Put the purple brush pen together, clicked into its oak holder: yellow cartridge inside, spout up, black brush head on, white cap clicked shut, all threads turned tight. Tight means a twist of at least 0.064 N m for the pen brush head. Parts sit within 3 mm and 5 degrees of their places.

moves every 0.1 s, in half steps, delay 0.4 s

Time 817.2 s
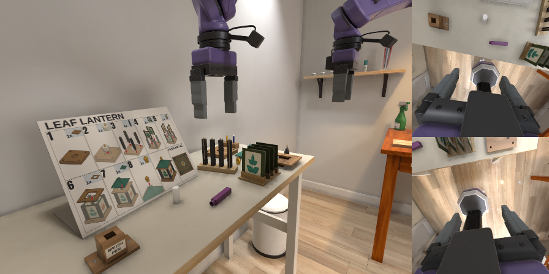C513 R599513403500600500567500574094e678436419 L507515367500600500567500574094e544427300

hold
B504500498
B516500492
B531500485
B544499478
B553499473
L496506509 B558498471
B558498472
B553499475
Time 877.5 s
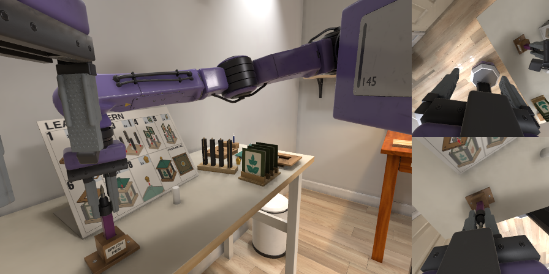C513 R450557343500600500583500556022e521495387 L470515291500600500498500600094e544427268

R500500500500514500500
R500500500500516500500
R500500500500516500500
R500500500500524500500
R500500500500530500500
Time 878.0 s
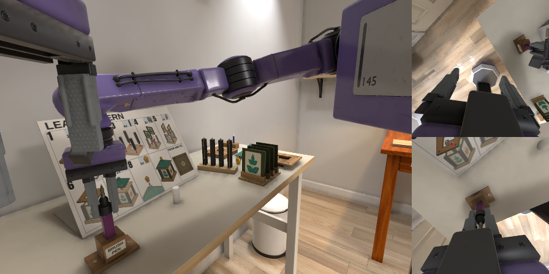C513 R450557343500600500588500547022e521495387 L470515291500600500498500600094e544427268

R500500500500494500500
hold
hold
hold
hold
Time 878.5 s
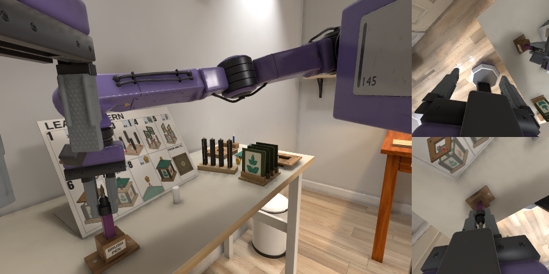C513 R450557343500600500594500535022e521494387 L470515291500600500498500600094e544427268

R500500500500496500500
R500500500500492500500
R500500500500492500500
R500500500500494500518
hold
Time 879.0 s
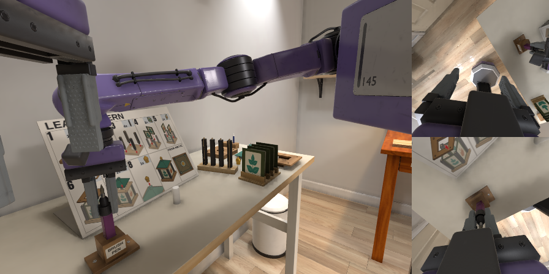C513 R450557343500600500591500541022e521494387 L470515291500600500498500600094e544427268

hold
hold
R500496500
R500476500
R500454500
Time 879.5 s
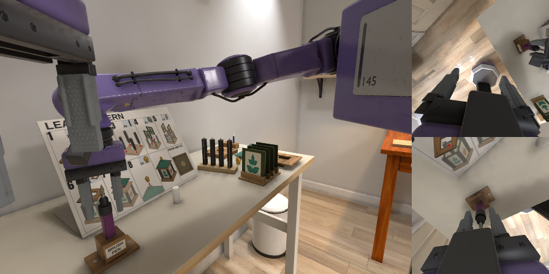C513 R450557343500600500589500545040e521494387 L470515291500600500498500600094e544427268

R500430500e495476515
R503418505500500500503e493474522
R514416526e492476557
R528422555e492484596
R548448590e504498640
R563472619500500500505e520510664
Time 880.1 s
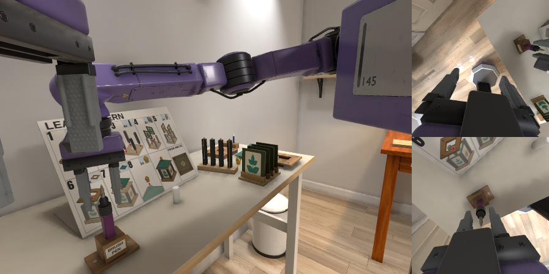C513 R450551343500600500589500545040e520492389 L470515291500600500498500600094e544427268

R573496638e537516670
R578510643e552518661
R580524640e565518647
R576540633e574520631
R567568616e575528606
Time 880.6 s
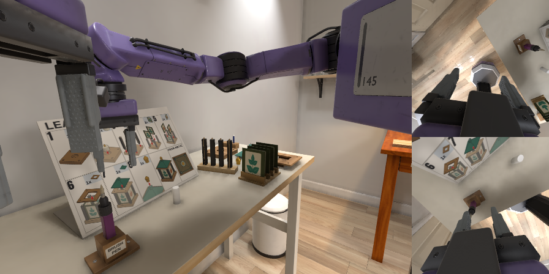C513 R456537355499600500589501545048e520489410 L470515291500600500498500600094e544427268

R554596595499500496503e566542576
R536610564e549544545
R520608535e531544518
R507588515
R503564503
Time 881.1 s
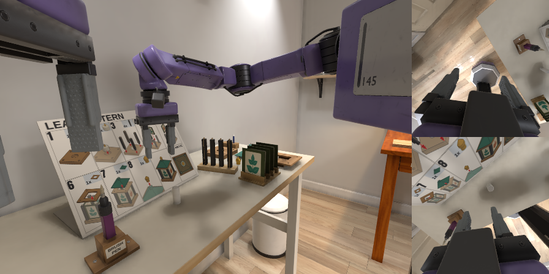C513 R471543383498600500589501545048e533494440 L470515291500600500498500600094e544427268

R502536502
hold
hold
R500500500
hold
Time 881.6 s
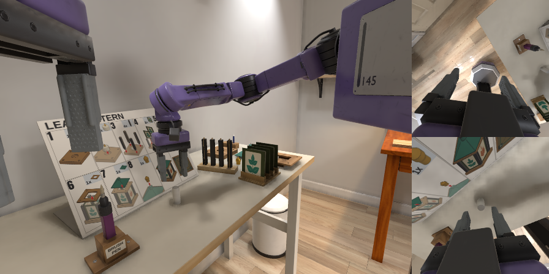C513 R476563391500600500589500545051e540502445 L470515291500600500498500600094e544427268

hold
R500518500
R500536500
R502550500e502524491
R500552500
R500546502502502502500
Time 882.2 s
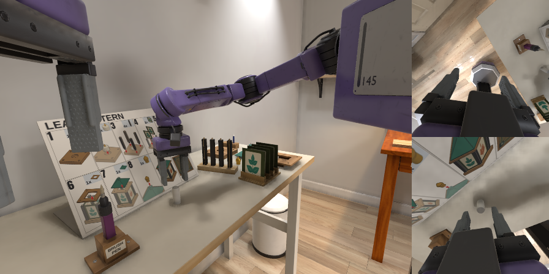C513 R476565391500600500589500545051e540503445 L470515291500600500498500600094e544427268

R500534500
hold
R500508500500500500500
R500502500
R500500500500500500460
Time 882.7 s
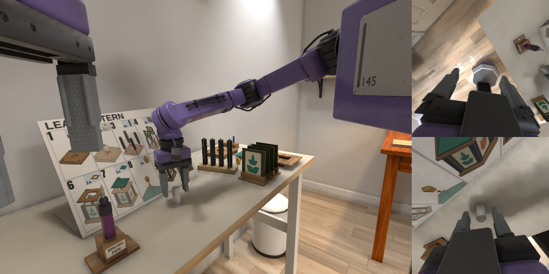C513 R476574391500600500589500545051e540506444 L470515291500600500498500600094e544427268

R500500500500500500460
R502500500500500500460
R502500500500500500479
hold
hold
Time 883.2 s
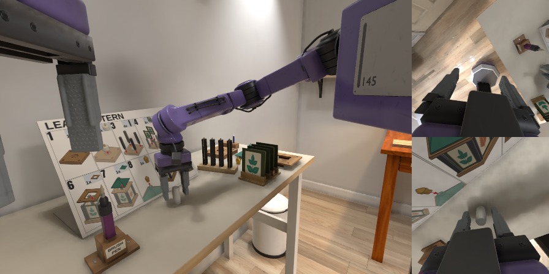C513 R476576391500600500590500544034e540507443 L470515291500600500498500600094e544427268

R500476500500496500500
R497450497500492500500e497482507
R491414488500482500500e488470503
R486388474500472500500e478466493
R476374454500462500500e464460475
R467374435500456500500e451458455
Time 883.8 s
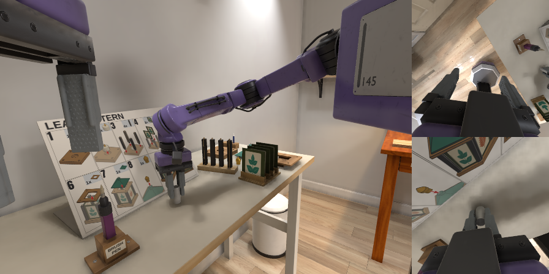C513 R476574391500600500589500545021e540507444 L470515291500600500498500600094e544427268

R457384417500454500500e440458433
R450396404500452500500e436460416
R443412392500452500500e436464395
R440428384500450500500e438466376
R434446377500452500500e449472360
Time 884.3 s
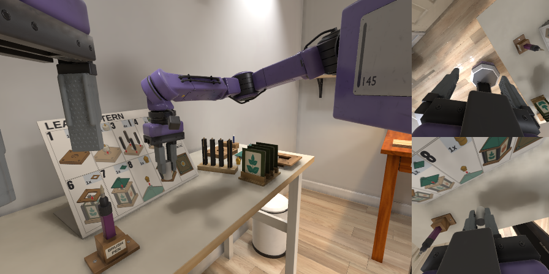C513 R472551383499600500576500565021e535500441 L470515291500600500498500600094e544427268

R434462377500456502500e459472349
R440480386500462502500e473474350
R450496402500470502500e488478361
R464510428498478502500
R475518452499486504500
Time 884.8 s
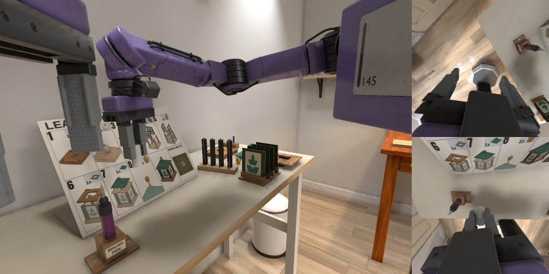C513 R459535361501600500549500587021e522492419 L470515291500600500498500600094e544427268

hold
R492510492
R498504498500500500500
hold
R500500500
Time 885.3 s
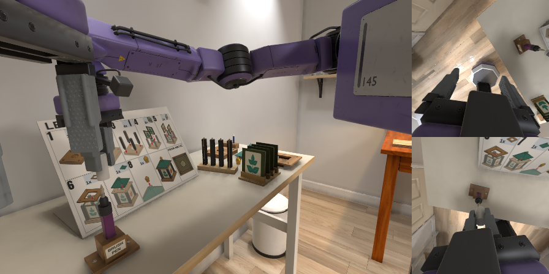C513 R450535343500600500532500595021e519488392 L470515291500600500498500600094e544427268

hold
hold
R500514502500500502500
R498528502
R498540502
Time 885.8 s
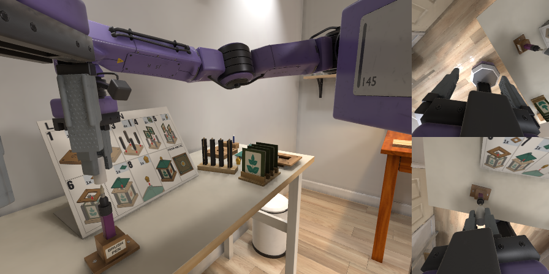C513 R450536343500600500532500595021e519487390 L470515291500600500498500600094e544427268

R500542500
R500540500
R500536500
R500530500
R500528500
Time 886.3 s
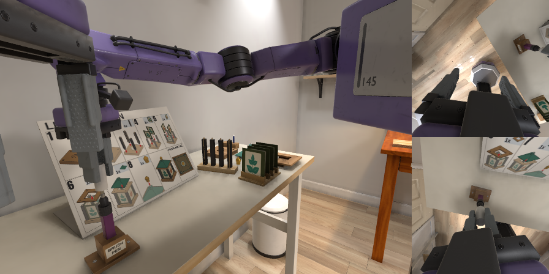C513 R450540343499600500532500595021e519489390 L470515291500600500498500600094e544427268

R500524500
R500522500
R500518502
hold
hold
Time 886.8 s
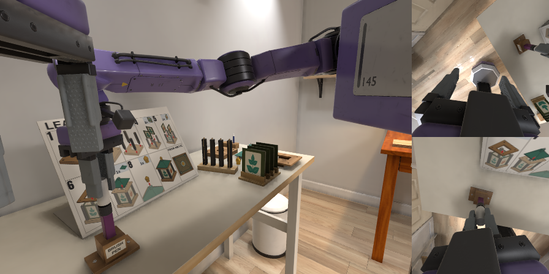C513 R449547343499600500532500595021e520492390 L470515291500600500498500600094e544427268

hold
R498508500e502510498
R498502500
R498500500
hold
hold
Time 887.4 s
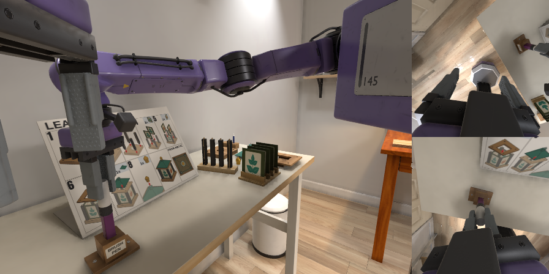C513 R450548343499600500532500595021e520492389 L471515291500600500498500600094e544427268

hold
R500500500500500500524
hold
hold
hold
R500486500
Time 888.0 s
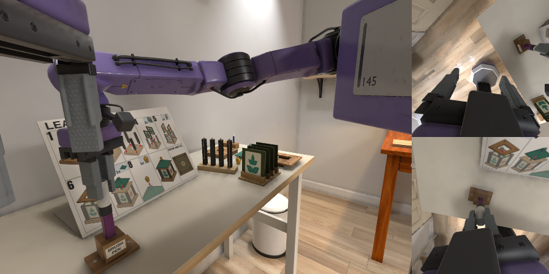C513 R450547343499600500532500595021e520493389 L470515291500600500498500600094e544427268

R500466500
R506440501500500500509
R516418500
R537404500500500500518e494478546
R565398498
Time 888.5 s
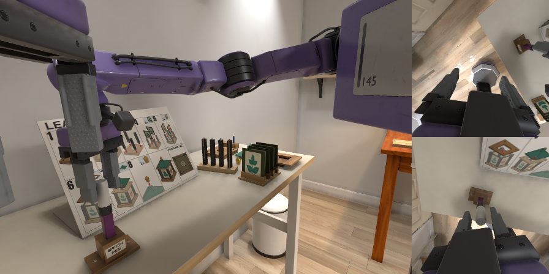C513 R450547343499600500532500595045e520492389 L470515291500600500498500600094e544427268

R587408497
R598426499
R590454499e503486559
R571478499
R547494498
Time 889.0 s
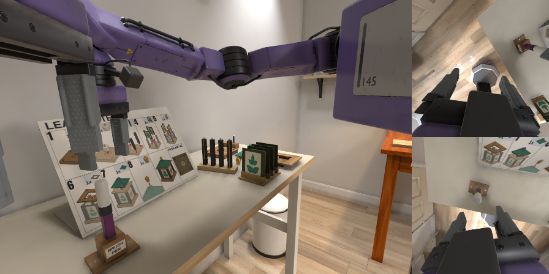C513 R456529343499600500532500595070e519488396 L470515291500600500498500600094e544427268

R525502501
R510502500
hold
hold
hold
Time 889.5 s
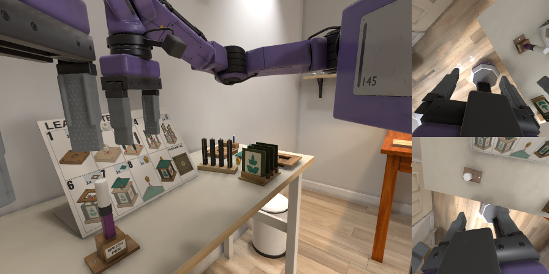C513 R471521342498600500532500595070e519485409 L470515291500600500498500600094e544427268

hold
hold
hold
hold
hold
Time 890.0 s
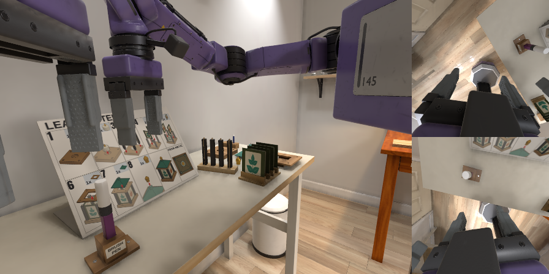C513 R472521342499600500532500595070e519485409 L470515291500600500498500600094e544427268

hold
hold
hold
hold
hold
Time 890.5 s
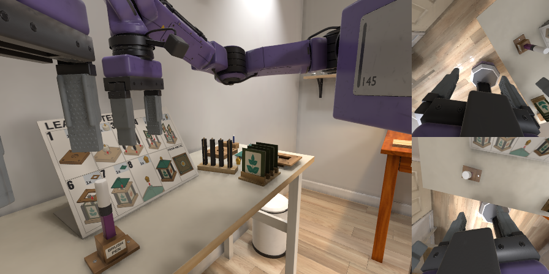C513 R472521342499600500532500595070e519485409 L470515291500600500498500600094e544427268

done
